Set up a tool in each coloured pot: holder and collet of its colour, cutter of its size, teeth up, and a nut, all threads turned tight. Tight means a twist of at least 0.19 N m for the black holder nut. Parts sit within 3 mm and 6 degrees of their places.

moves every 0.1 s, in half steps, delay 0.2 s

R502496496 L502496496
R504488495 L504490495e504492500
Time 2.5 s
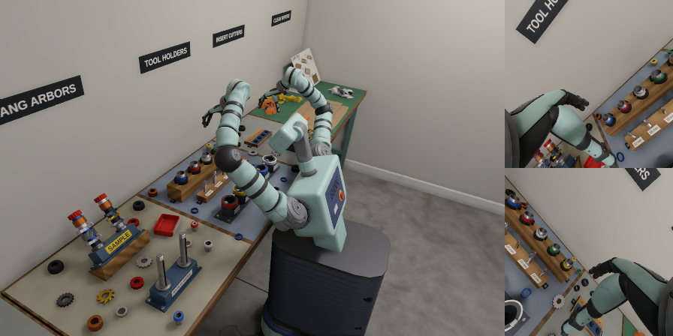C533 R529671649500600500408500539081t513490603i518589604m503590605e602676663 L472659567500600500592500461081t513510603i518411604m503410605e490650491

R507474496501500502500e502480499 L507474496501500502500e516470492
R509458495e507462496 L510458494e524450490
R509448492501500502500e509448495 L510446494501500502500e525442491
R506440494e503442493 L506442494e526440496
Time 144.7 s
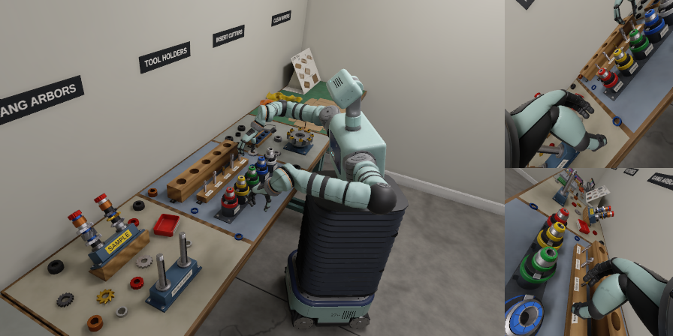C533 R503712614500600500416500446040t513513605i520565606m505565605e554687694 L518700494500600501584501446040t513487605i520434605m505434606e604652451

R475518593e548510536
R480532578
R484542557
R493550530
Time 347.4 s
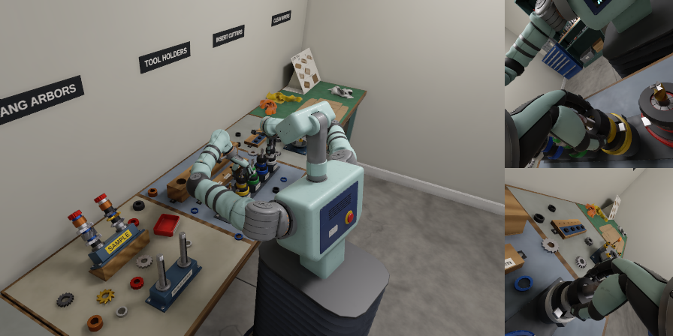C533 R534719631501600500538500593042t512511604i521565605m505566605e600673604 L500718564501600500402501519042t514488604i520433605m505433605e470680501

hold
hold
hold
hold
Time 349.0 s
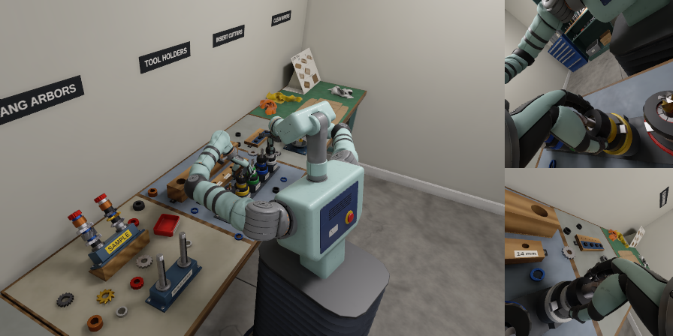C533 R534718631501600499476501597051t513507605i521570605m505570605e615677602 L500718564499600499404499471051t513492605i520429606m505429606e459683490

R501496497501402502500i499500500 L501498497502398499500
R502498499498404501500 L501498497502398499500t500499500
R502498499498404501500t500501500 L501498497502398499500
R500496500499402503500 L501496497500398500500
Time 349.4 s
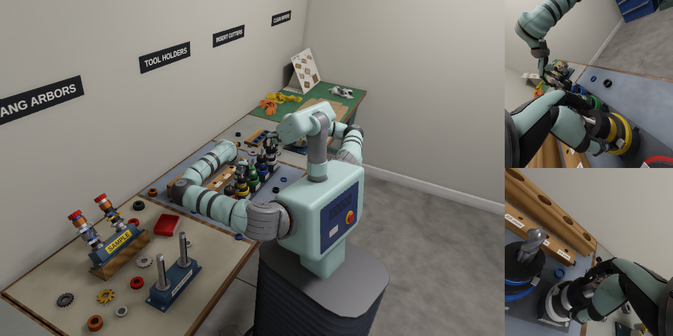C533 R534718631501600500422501563054t513506605i520572605m505572605e624676599 L500718564499600499445499417054t513494605i520427606m505428606e453680482

R499498498501402502500 L501496497500398500500
R501498497500402500500 L499496498502398499500
R501496497500402500500 L499496498502398499500
R500496496500402500500 L499496498500398500500
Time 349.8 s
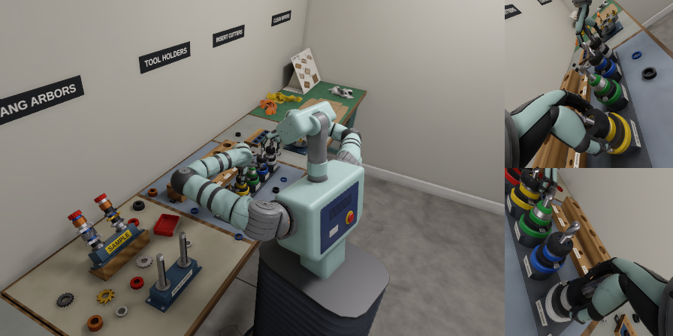C533 R534718631500600500401500485053t513506605i520572605m505572605e619683601 L500718564500600500528500404054t513494605i520427606m505428606e455667486

R500498496500404500500 L501496497498398501500
R501498497500404500500 L501496497498396501500
R501496497503408501500 L501494497499404503500
R501496497503444501500 L501494497499440503500
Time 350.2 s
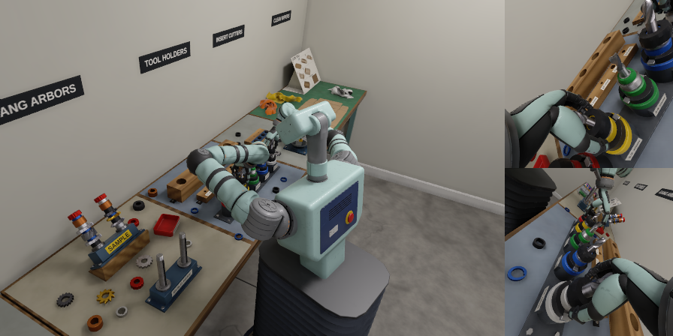C533 R534718631499600499438499422053t513507605i520572605m505572605e600685603 L500719564501600500587499451054t513494605i520427606m505428606e470655500

R502496496502482499500 L502494496
hold
L502496496500500500500
hold
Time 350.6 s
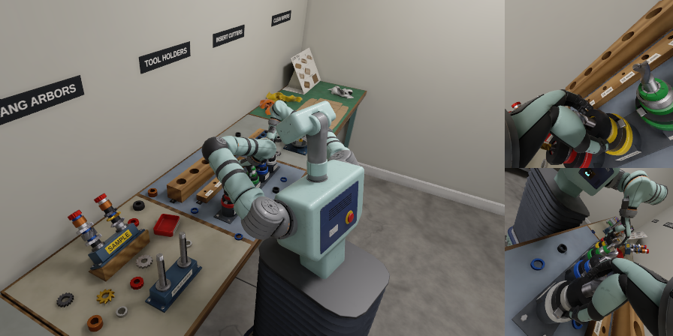C533 R534718631499600500459500409053t513507605i520572605m505572605e593683603 L500718564500600500597500476054t513494605i520427606m505428606e477650504

hold
hold
hold
R500498496
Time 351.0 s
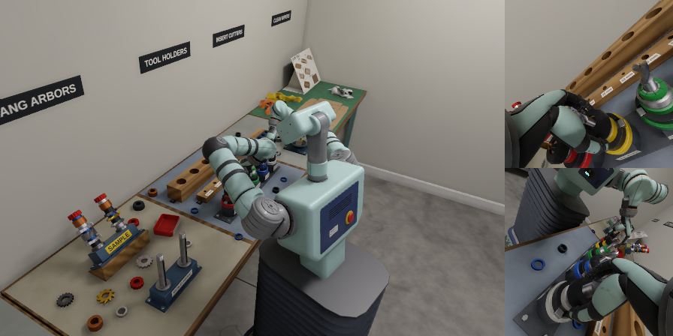C533 R534718631499600500459500409053t513507605i520572605m505572605e593683603 L500718564500600500597500476054t513494605i520427606m505428606e477650504

hold
R501498497
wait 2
R502496496500502500500t500505500i500495500m500495500 L501498497500502500500t500496500i500502500m500505500
R502496496500504500500 L501498497500504500500
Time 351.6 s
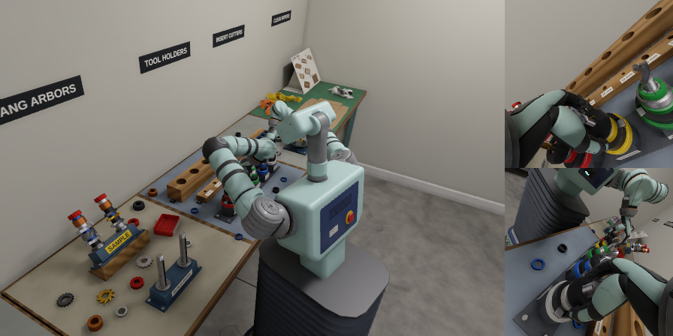C533 R534718631499600500459500409053t513507605i520572605m505572605e593683603 L500718564500600500597500476054t513494605i520427606m505428606e477650504

R501498497500508500500i500495500m500495500 L501498497500508500500t500496500m500505500
R501498497500514500500t500504500i501500500m501500500 L501496497500514500500t500496500i500502500
R501496497500526500500i500498500m500498500 L501496497500526500500t500496500i500503500m500500499
R501498497500540500500t501511499i499494500m500494499 L499498498500540500500t500501500e459534479
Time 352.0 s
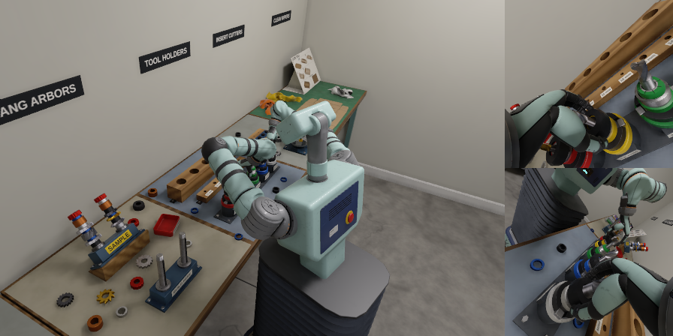C533 R534718631500600500455500411046t513510605i520568605m505569605e595684603 L500718564500600500596500471047t513490605i520429606m505431606e476651503

R501498497500568500500t502519497i499490499m500490498 L499498498500564500500i500503500
R501496497500594500500t502520496i499489498m500489497 L500498496502586499500t499500500i500499499
R501496497500606500500t503521496i499488498m500488497 L501498494502596499500t500491499i500502499m500504500
R501496497500608500500 L500498496500598500500t500483498i499507499m500508499
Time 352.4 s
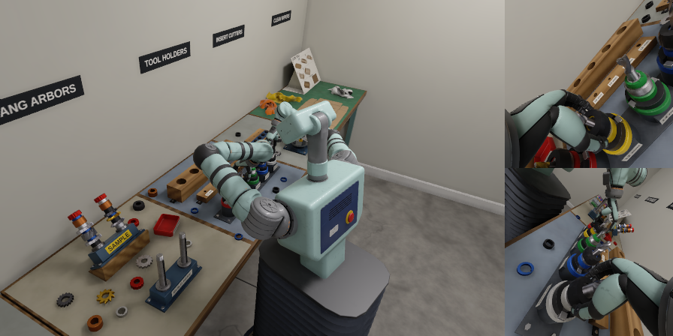C533 R534718631500600500422500437043t512512604i520567605m505567605e609685602 L500718564500600500577500436047t513491605i520431606m505431605e464660495

R502496496501608502500 L501498497500600500500t501479496i499510499m500511498
R502496496501610502500 L501498497501600497500
R502496496501608502500 L501498497501600497500t501479496i499511499m500512498
R502496496499608503500 L501496497500600500500t501480496
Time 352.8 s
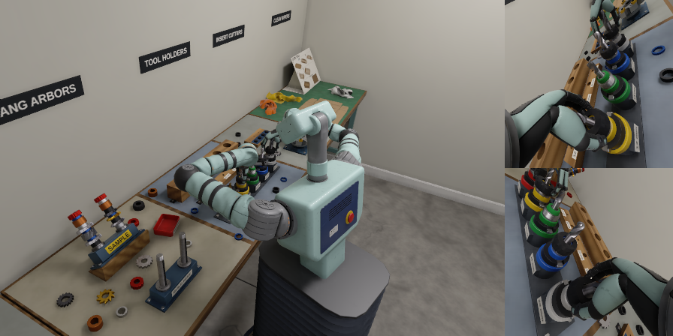C533 R534719631501600501401501514042t512512605i521567605m506567605e625678599 L500718564500600499513499401043t513487604i520432605m505432605e453672483

R501496497499608503500 L501496497501598502500
R501496497500610500500 L501498497502600499500
R501496497502610499500t504521496 L501496497502600499500
R501496497502608499500 L501496497500600500500
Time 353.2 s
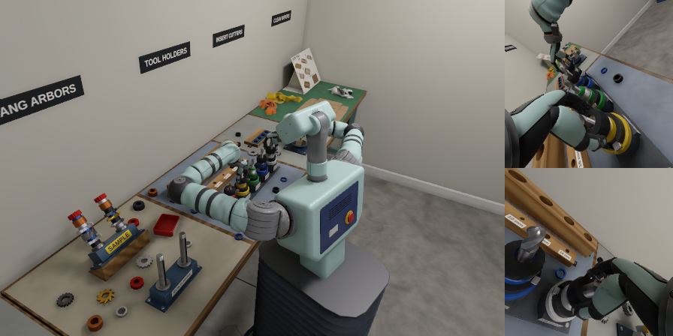C533 R534719631501600499443501582042t512512605i521567605m506567605e620675601 L500718564500600499442499419042t513487605i520432605m505432605e453680482

R501496497502608499500 L503496498500600500500
R501496497502602499500 L503496498501600502500
R501494497503562498500 L502496496501600502500
R501494497503522498500 L502496496500592500500
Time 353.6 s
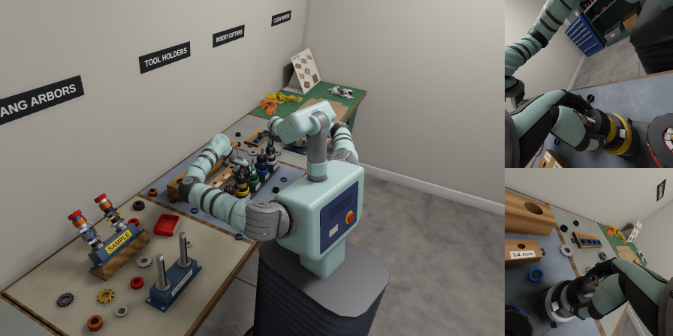C533 R534719631500600499511501599042t513512605i521567605m505566605e607675603 L500718564501600499404500472042t513488605i520432605m505433605e459683490

Rm499491498 L504496495501556502500
L504496495501520502500
L501496494
hold
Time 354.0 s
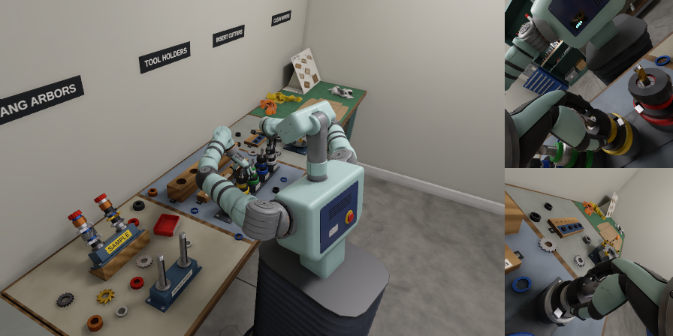C533 R534719631500600500538500592042t513511605i521566605m505566605e600673604 L500718564501600500406501533042t513488605i520433605m505433605e472679503

hold
hold
hold
R501494497
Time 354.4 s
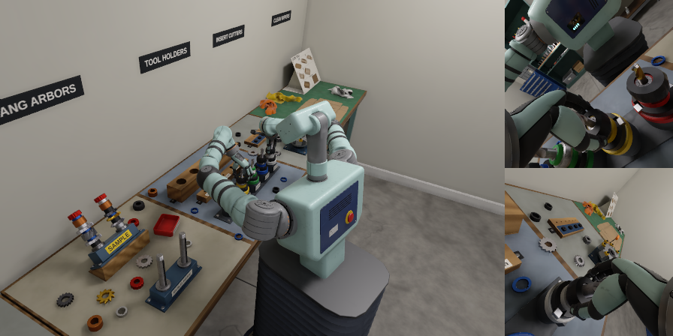C533 R534719631501600500538500592042t513511605i520566605m504566605e600673604 L500718564500600500406501535042t513488605i520433605m505434605e472679503

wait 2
R501494497500498500500t501511498i499495499m500496499 L501496494500498500500t500489499i500505500m500505499
R501494497500494500500t501500500i500499500m500499500 L501496494500494500500t501500500i500501500m500501500
R501494497501484502500t500499500i500501500m500501500 L501496494500484500500t500501500i500499500m500499500
R500494496501470502500t500499500i500502500m500502500 L500496496500470500500t500501500i500498500m500498500
R500496496500442500500t499499500i500503500m500503500 L500498496501440502500t501501500i500497500m500497500
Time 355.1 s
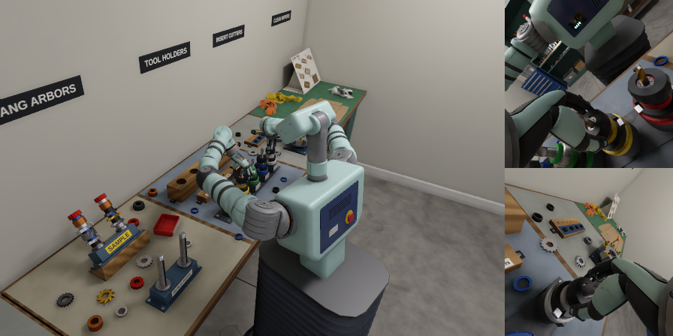C533 R534718631500600499533501595045t514509605i520567605m504566605e602674604 L500718564500600499404500529045t513491605i520433606m505433606e470680502

R500498496500416500500t499498500i500503500m500503500 L500498496501412502500t501502500i500497500m500497500
R501498497500404500500t499496500i500504500m500504500 L500496496500400500500t500503500i500497500m500496500
R501496497501402502500t499498500i500502500m501503500 L501496497502398499500
R501496497501402502500 L501498497502398499500t500501500
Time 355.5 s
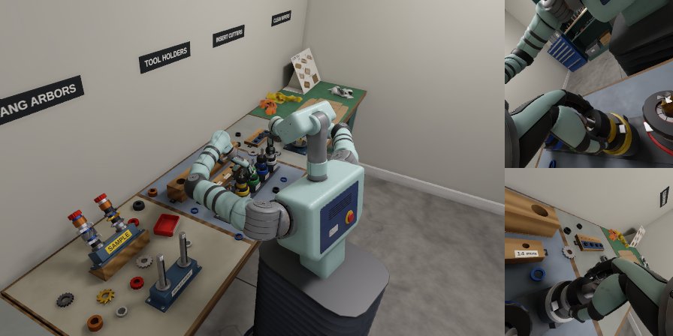C533 R534718631501600499476501597051t513507605i520571605m504570605e615677602 L500718564499600499405499470051t513493605i520429606m505429606e459683490

R501498497501402502500m501501500 L501498497502398499500
R502498499500404500500 L499496498502400499500
R502496499498404501500 L501496497502400499500
R502496499498404501500 L501498497502398499500
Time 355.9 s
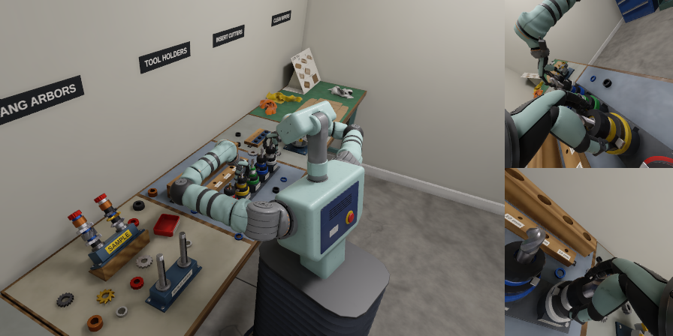C533 R534718631502600501417501555053t513506605i520572605m505572605e625676599 L500718564499600499453499412053t513494605i520428606m505428606e452676480

R501498497499402503500 L501496497502398499500
R501498497499402503500 L500496500500398500500
R499498498501402502500 L500496500500396500500
R501498497500402500500 L499496498500396500500
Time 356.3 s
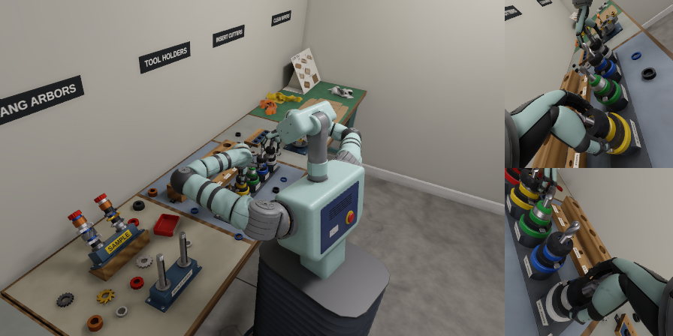C533 R534718631500600500400500494053t513506605i520572605m505572605e623680600 L500719564501600500518500402053t513494605i520428606m505428606e453669483

R500498496500402500500 L501496497498398501500
R500498496502402499500 L501494497499398503500
R502496496502410499500 L501494497499404503500
R502496499503444501500 L501494497501440502500
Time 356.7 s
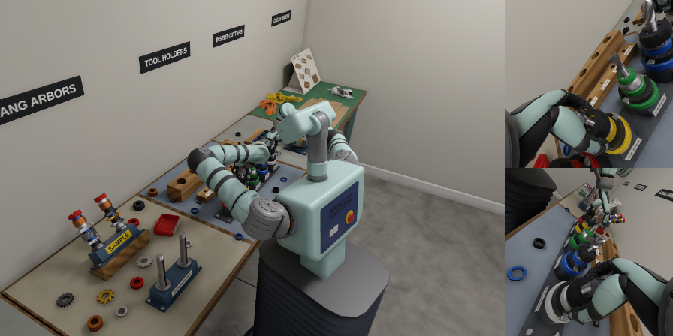C533 R534718631500600499438499422053t513506605i520572605m505572605e600685603 L500719564501600500587500451053t513494605i520428606m505428606e470654500

L502494496500480500500
hold
L501498497498500501500
R502498496
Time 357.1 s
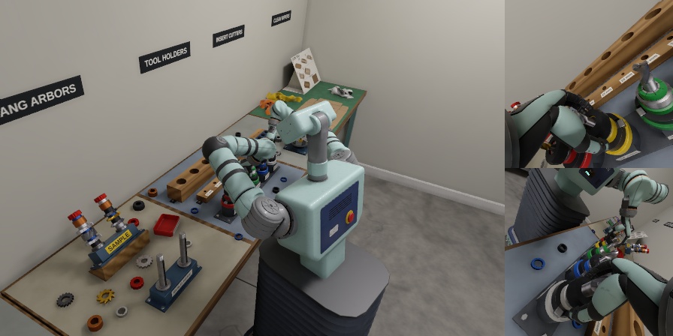C533 R534718631499600500459500409053t513506605i520572605m505572605e593683603 L500718564500600501597500476053t513494605i520428606m505428606e477649504

hold
Rt500503500i500497500m500497500 L501496497t500498500i500502500m500503500
Rt500505500i500494500m500495500 L500496496500502500500t500495500i500504500m500505500
R501498497500504500500 L500496496500504500500i500504500
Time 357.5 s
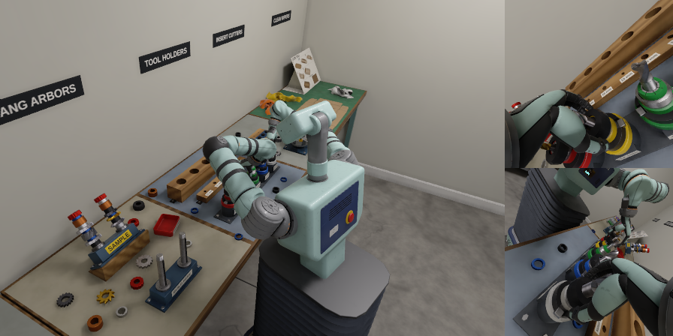C533 R534718631499600500459500409053t513506605i520571605m505571605e593683603 L500718564500600500597500476053t513493605i520429606m505428606e478649504

R501498497500510500500t500504500i500495500m500495500 L501498497502508499500t500496500i500505500m501505500
R501496497500514500500t500504500i499500500m500501500 L501498497502514499500t499501500i500505500m501505500
R501496497500524500500i499498500m500498500 L501498497500526500500t499500500i500501500m500501500
R501498497500540500500t501512499i499494500m500495499 L502498499500540500500t500492499i499503499m500504499
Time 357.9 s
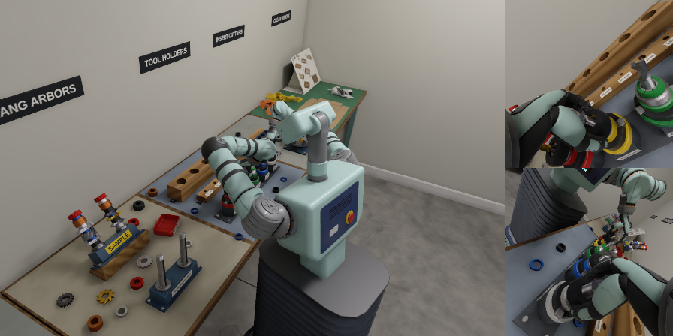C533 R534718631500600500453500412045t512510605i521568605m505568605e595683603 L500718564500600500595500469045t513490605i520432606m505433606e476650503

R502498496500570500500t502519497i499489499m500490498 L503496498500564500500t501483498i499507499m500507498
R502496496500596500500t503520497i499489499 L502496496500586500500t501479496i499510498m500510497
R502496496500606500500t504521496i499488498m500489498 L502496496500598500500m500511497
R502496496501608502500 L501496497500600500500t502480496i499513498m500513496
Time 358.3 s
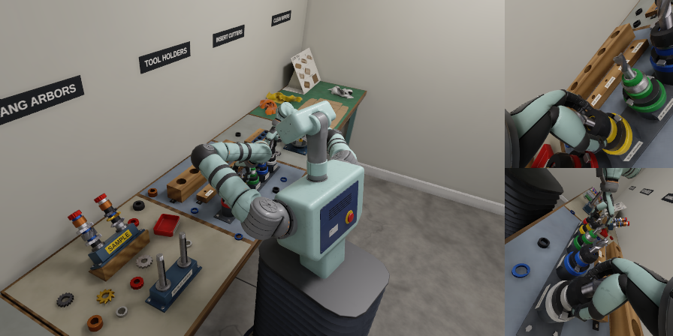C533 R534718631501600501416501445043t511512605i520567605m505567605e609685602 L500719564500600500571500430043t512488604i520432605m505433606e465658495

R502496496501608502500 L501496497500598500500m500513497
R502496496499608503500t504521496 L502496496500598500500i499512499
R501496494499608503500 L501496494501600497500m500512497
R501496494501608502500 L501496494501600497500
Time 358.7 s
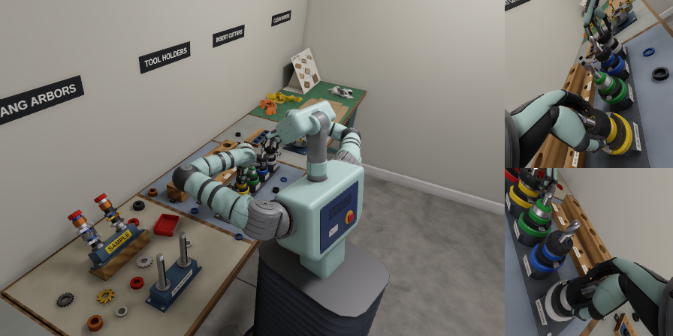C533 R534718631501600500403501524042t512511605i521567605m505566605e625678599 L500719564500600499503499400042t512488604i520433605m505433605e453670483

R501496494500608500500 L502496496500598500500
R500496496501608502500 L502496496500598500500
R501496497501608502500 L502496496500600500500
R501496497500610500500 L502496496500602500500
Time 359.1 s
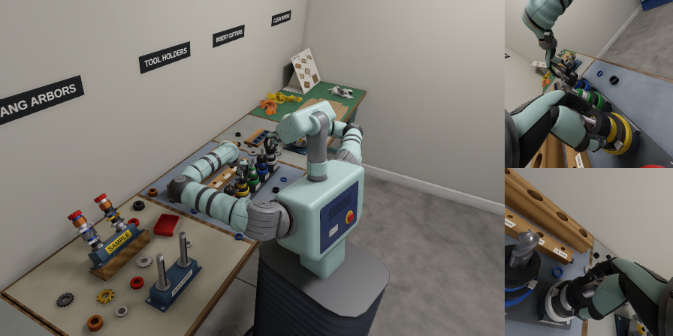C533 R534718631501600499451501587042t512511605i521566605m505566605e620675601 L500719564500600499434500424042t513488604i520433605m505433605e453678482

R501496497502610499500 L502496496500600500500
R499496498503602498500 L502496496500600500500
R498494497503564498500 L502496496500600500500
Rt505523496m499492498 L502494496500592500500
